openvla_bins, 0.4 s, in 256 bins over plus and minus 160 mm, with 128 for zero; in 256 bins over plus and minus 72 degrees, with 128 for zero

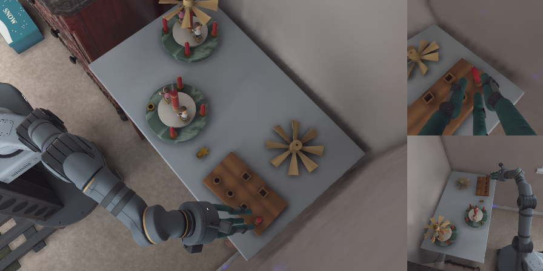R 112 227 931, 76 12 64, 41 68 -61, 30. Camera 1051, 0 -31 -95

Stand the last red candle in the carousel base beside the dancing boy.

130 129 129 128 128 128 59
